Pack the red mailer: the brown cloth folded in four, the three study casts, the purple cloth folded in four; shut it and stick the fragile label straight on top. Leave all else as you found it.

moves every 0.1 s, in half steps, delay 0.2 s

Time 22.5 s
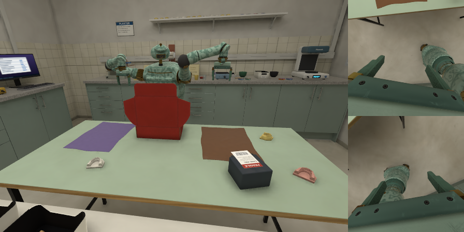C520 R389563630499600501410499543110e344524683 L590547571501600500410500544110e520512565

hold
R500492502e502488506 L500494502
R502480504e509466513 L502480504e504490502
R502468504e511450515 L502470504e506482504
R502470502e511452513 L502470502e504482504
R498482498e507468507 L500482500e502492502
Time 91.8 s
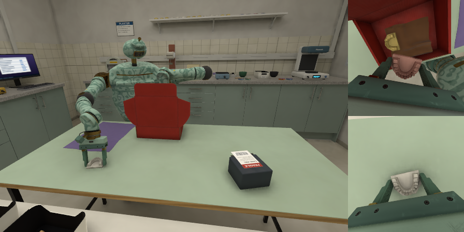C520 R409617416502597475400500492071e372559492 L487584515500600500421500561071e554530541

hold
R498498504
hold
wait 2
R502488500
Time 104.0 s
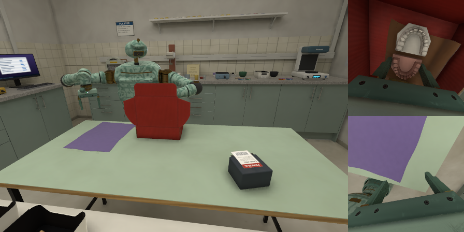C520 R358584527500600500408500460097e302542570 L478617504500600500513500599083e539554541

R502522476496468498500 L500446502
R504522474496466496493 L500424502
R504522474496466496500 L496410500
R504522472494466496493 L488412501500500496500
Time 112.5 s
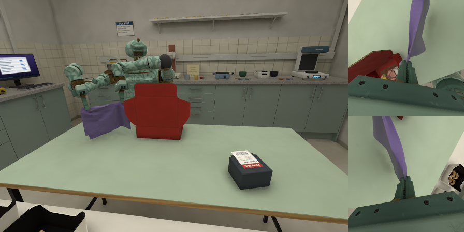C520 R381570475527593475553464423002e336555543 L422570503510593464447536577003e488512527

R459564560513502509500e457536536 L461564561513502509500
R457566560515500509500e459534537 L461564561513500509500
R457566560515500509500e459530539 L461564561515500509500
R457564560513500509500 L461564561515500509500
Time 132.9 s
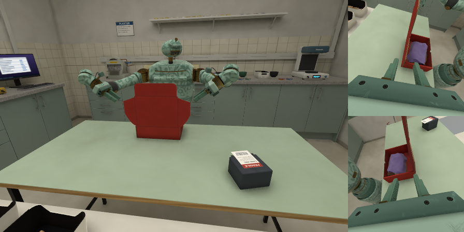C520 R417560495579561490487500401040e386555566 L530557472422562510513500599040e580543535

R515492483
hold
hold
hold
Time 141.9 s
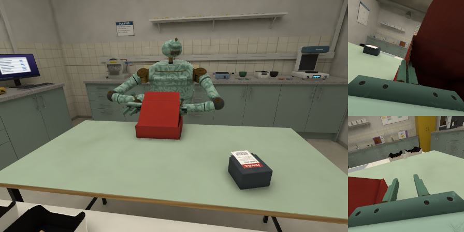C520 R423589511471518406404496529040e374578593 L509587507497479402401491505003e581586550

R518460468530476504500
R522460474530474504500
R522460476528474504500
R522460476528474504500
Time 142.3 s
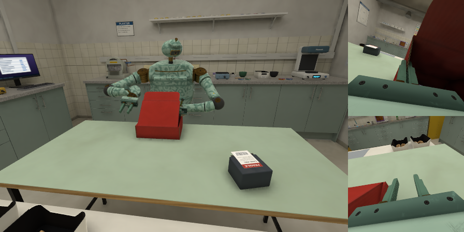C520 R423582501485542411401489512040e370566589 L509587507497479402401491505003e581586550

R524460480526474504500
R527460488525472506500
R530460504521470508500
R534460519517468509500
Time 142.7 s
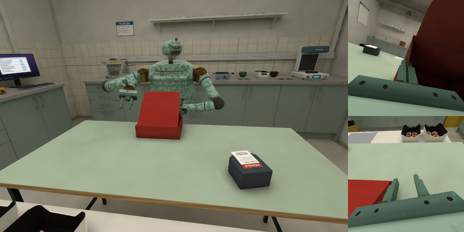C520 R427574496499559419402485490040e371556583 L509587507497479402401491505003e581586550

R537464531515466509500
R537464533515464509500
R537464533515464509500
R537464533515466509500
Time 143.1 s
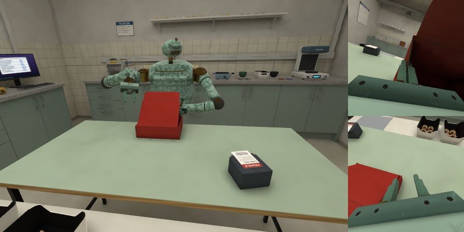C520 R434566499512568428407482468040e372549580 L509587507497479402401491505003e581586550

R537470531515466509500
R534474527515466507500
R534482521514464505500
R534488517512464505500
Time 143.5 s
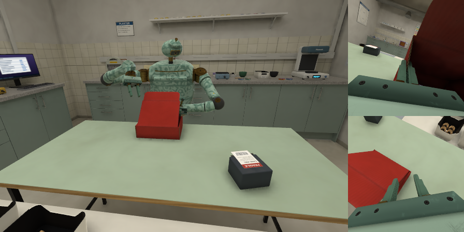C520 R441559506524576440420481443040e373543578 L509587507497479402401491505003e581586550

R535492515512464505500
R533490515514466503500
R533490515514466503500
R533492515514464505500
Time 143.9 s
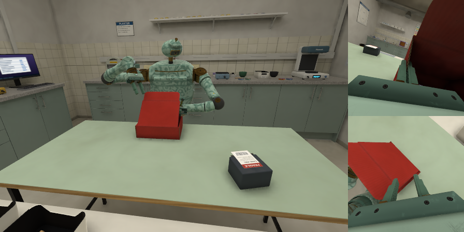C520 R450556511536584458441486420040e377540574 L509587507497479402401491505003e581586550

R534492517514464505500
R532490518514466503500
R530490518512466503500
R529490516512466503500
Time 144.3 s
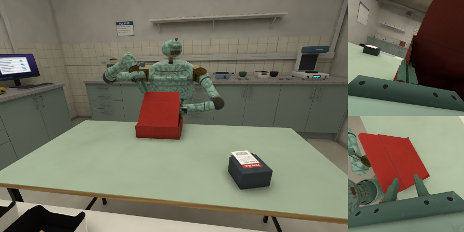C520 R457554514542588478465494407040e382537568 L509587507497479402401491505003e581586550

R525492514510472503500
R519494511508480503500
R508496505504490502500
hold
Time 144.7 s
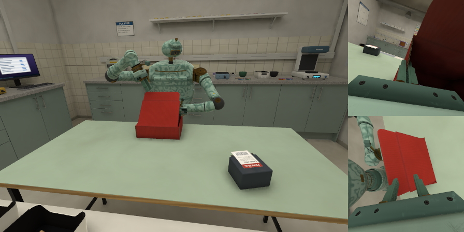C520 R462552517543590494485501401040e389534563 L509587507497479402401491505003e581586550

R500500500500500500500
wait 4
R500500500
hold
hold
R506510502500500500529
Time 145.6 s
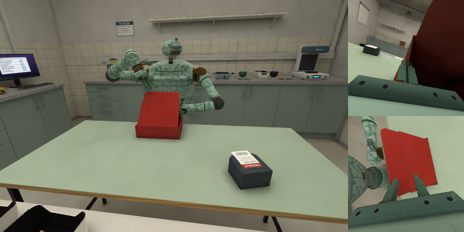C520 R463552517542591498489503401040e391533562 L509587507497479402401491505003e581586550

R510522503
R516534503
R522542504500502500500
R525546506
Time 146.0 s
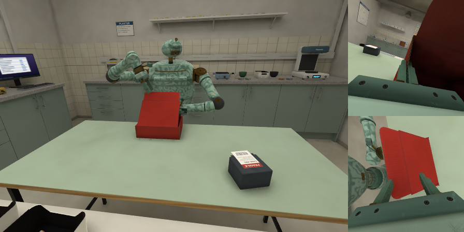C520 R464555518542591498489503401069e391535561 L509587507497479402401491505003e581586550

R523544508
R521544510
R521544512498500500500
R519538509488502501500
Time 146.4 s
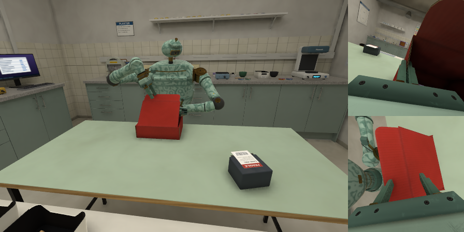C520 R468563519542591498488503401070e392540560 L509587507497479402401491505003e581586550

R512534501478502502500
R505530494472502502500
R501530486470502502500
R500530476476500502500
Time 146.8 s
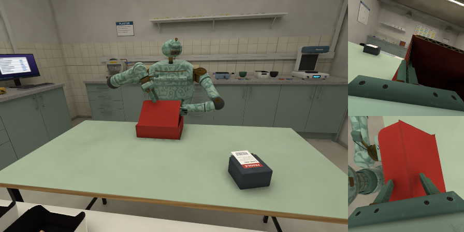C520 R472572520541591490489494401070e391545561 L509587507497479402401490505003e581586550

R497530468488500501500
R497528466500502500500
R496522472508502499500
R497512482 L498496502
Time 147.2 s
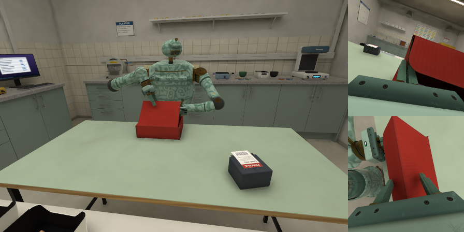C520 R471577515540589479489482402070e390551562 L509587507497480402401491505003e581586550

R497506492
R501496508492500501500
R502488522486500501500
R503476532492502501500
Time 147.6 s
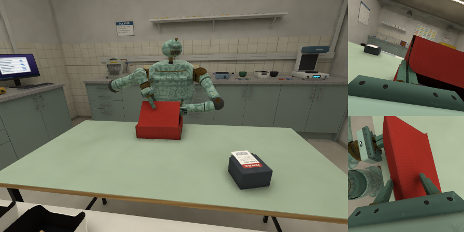C520 R471579513540590483489486402070e392552561 L509587507498480402400491504003e581586550

R503470534504502500500
R504474526512500499500
R501482516514500499500
R500490506510500499500
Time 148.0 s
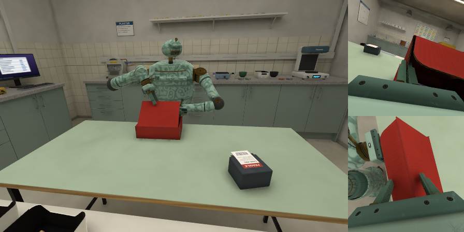C520 R472574519540589481488484402069e390549562 L509587507497480402401491505003e581586550

hold
R500498502
hold
L500498502498502502538
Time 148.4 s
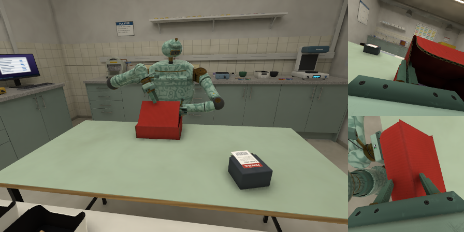C520 R472573520541590486488490401069e390547561 L509587507497480402401491505003e581586550

hold
L500498502500500500500
L500498500
L500500502
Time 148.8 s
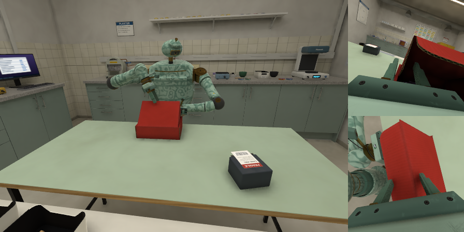C520 R472572520541590486488490401069e390547561 L509587507496480402401491506041e581586550

L501504516
L501506534
L502510554e497526518
L505512566
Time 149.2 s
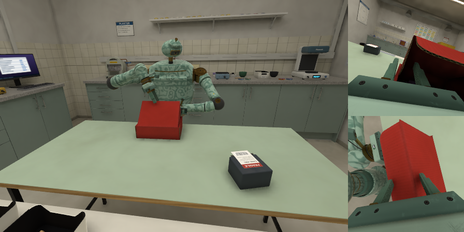C520 R472572520541590486488490401069e390547561 L509587509496480402401491505041e581586551

L517514561502496498500
L532514546504492496500e520534543
L561512513509486491500e543514539
L583508479515480487500e558488523
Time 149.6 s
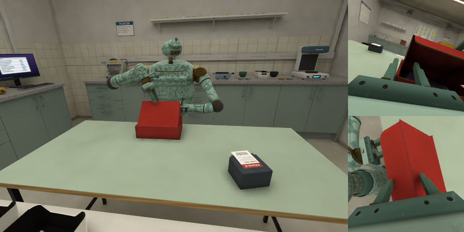C520 R472572520541590486488490401069e390547561 L511590522498481402400492504041e581593556

L578494448519484488500
L558480425523492492500
L543470412528500496500
L535468409530502498500e544418470
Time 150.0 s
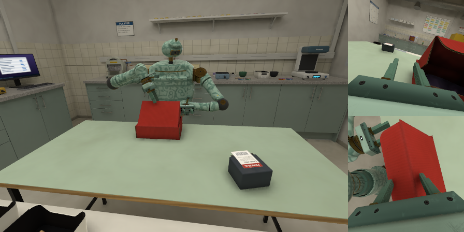C520 R472572520541590486488490401069e390547561 L527591515507493401400500493041e592591561

L527474416532502497500e532422471
L518484424534502497500e520434476
L511494433536502495500e506448477
L505502437538500493500e496456476
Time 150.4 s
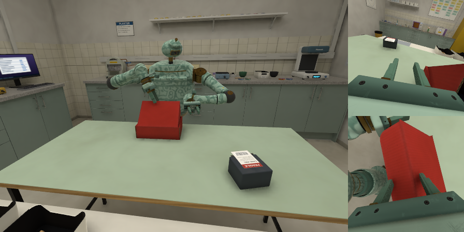C520 R472572520541590486488490401069e390547561 L533585498507512401400503493041e601575556

L501506442540500493500e488462475
L501506444538500493500e484464473
L503508444538500493500e480466474
L503506444538500493500
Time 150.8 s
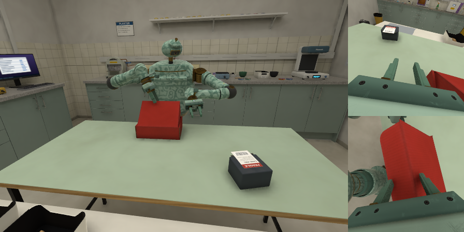C520 R472572520541590486488490401069e390547561 L535586483509541409401510495041e601565551

L502504446538500493500
L498506450538502495500
R500500500 L485506461538504499500
L468506477536504503500
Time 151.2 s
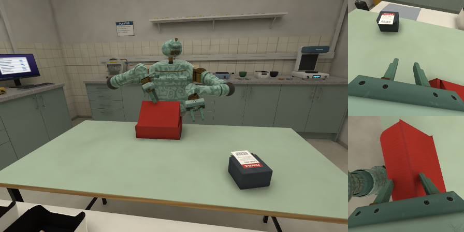C520 R472572520541590486488490401069e390547561 L536587472511561422401516498041e595559545

L449506492535506507500
L436508501535506511500
L432508505535506513500
L434506505533506513500
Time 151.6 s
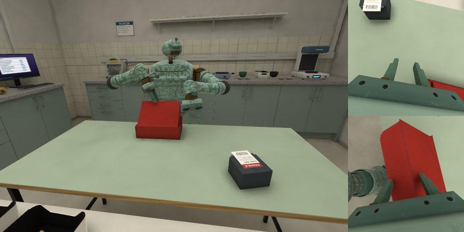C520 R472572520541590486488490401069e390547561 L528589466507582444401512506041e585555538

L446506504527506510500
L462502503519504507500
L482500503510502503500
L494500502
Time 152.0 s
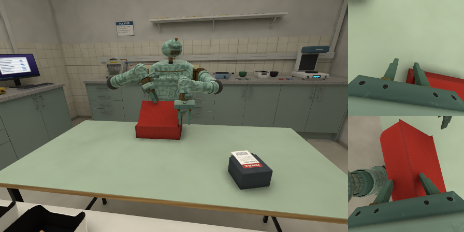C520 R472572520541590486488490401069e390547561 L515591466497593464401502511041e571552534

hold
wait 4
L502500500
hold
hold
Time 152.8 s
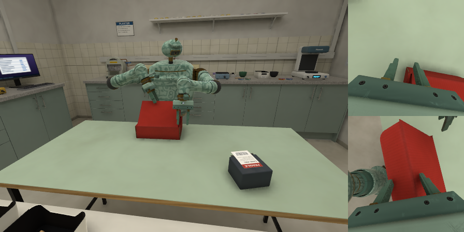C520 R472572520541590486488490401069e390547561 L514591466496594466401500512041e568552533

L500498502
hold
L490500503502500500540
R500502502 L472504506504500500540
R500502502498500500500 L447506512506500500540
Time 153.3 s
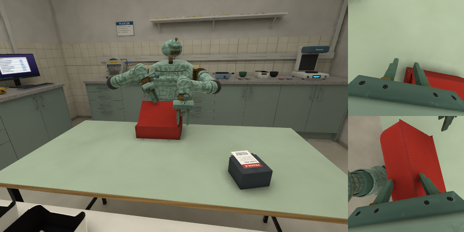C520 R472572520541590486488490401069e390547561 L514591466496594466401500512041e568552533

R500504504 L427510516510500499520
R500506504496500500500 L413512519512500499500
R502506504 L409512519514500499500
R502506504498500500500 L409512519512500499500
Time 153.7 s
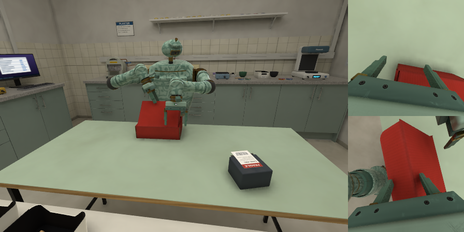C520 R472573521541590485488489401070e390547562 L502593469497596472401500512100e559551532

R502508504496500500500 L411514519512500499500
R502512502490500501500 L425518520510500499500
R500516498484500501500 L441526519
R500522494478500502500 L461528517
